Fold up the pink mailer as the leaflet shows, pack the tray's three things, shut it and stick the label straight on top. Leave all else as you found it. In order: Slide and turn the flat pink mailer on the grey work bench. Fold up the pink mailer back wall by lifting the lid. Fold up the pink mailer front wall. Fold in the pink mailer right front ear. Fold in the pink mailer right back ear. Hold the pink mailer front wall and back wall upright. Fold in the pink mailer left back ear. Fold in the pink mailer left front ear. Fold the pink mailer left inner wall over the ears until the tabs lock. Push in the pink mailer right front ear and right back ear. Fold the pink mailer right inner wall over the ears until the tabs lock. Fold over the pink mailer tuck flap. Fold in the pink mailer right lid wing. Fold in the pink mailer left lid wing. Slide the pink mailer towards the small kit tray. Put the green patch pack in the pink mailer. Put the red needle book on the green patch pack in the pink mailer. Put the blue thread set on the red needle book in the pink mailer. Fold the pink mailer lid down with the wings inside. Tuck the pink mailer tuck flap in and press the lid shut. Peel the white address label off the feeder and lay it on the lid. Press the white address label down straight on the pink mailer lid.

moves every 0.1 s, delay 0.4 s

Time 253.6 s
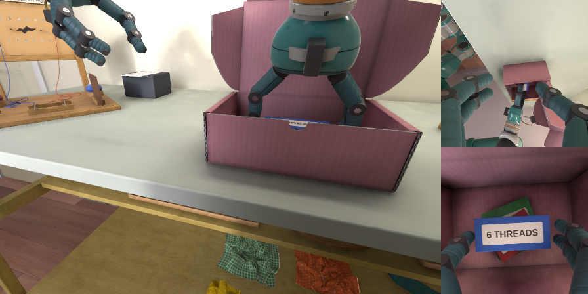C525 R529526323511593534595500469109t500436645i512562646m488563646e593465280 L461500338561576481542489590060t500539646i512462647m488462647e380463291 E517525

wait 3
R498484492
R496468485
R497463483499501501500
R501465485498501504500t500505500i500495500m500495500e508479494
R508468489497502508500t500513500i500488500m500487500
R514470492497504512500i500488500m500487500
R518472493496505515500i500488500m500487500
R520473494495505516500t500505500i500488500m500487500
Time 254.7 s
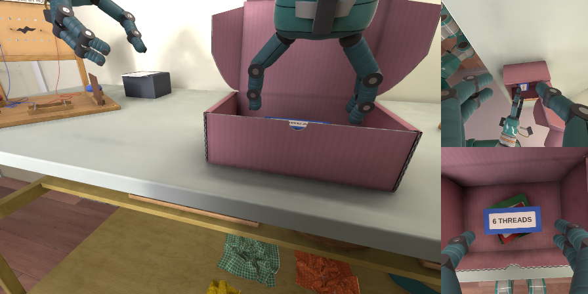C525 R528515318510593534595501469109t500436645i512562646m488563646e594459279 L461500338562576481542489590060t500539646i512462647m488462647e380463291 E517525

R522475496495505517500t500504500i500488500m500487500
R525476499495506517500t500506500i500488500m500487500
R530479502494506516500t500508500i500489500m500495500
R535481504494507515500t500509500i500495500m500495500
R538484506494508515500t500509500i500496500m500496500
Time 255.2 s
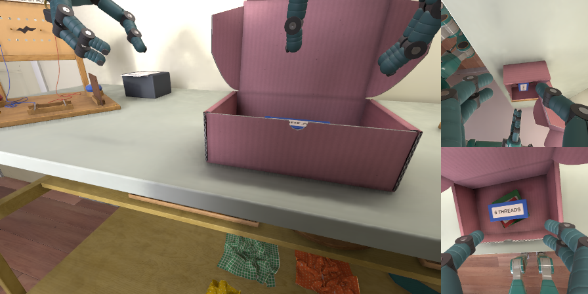C525 R535498313490596528590520462081t500449645i512547646m488546646e609454269 L461500338562576481542489590060t500539646i512462647m488462647e380463291 E517525

R540485508493508515500t500501500i500499500m500499500 L502499502501501500500t500496499i500504500m500504500
R540486509493507514500t500508499i500492499m500493499 L514495510504505497500t500495499i500505500m500505500
R539487509494508514500t500503500i500499500m500499500 L527490519507510494500
R536491511494509514500t500505500e508502485 L533489523509512492500t500492499i500506499m500506499
R532495514493509514500t500506500i500497500m500496500e504502492 L533488523510512492500t500499500i500501500m500502500
